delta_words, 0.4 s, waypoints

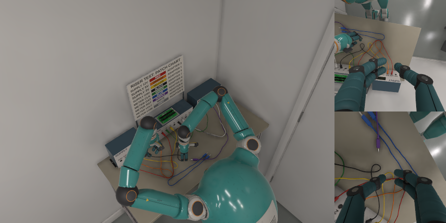R -2 1336 855, -4 100 0, 4 0 -100, 17, tips 0 -18 145, 12 16 146, -12 17 146. L -157 1083 721, -4 100 4, -72 -1 -70, 16, tips 0 17 145, 12 -16 146, -12 -17 147. Base. Camera 2305, -6 74 68, 100 8 0

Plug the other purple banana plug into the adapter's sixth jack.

R near 1i500500500m500500500 L near 1 tipaway 0t500500500i500500500m500500499 B483455446
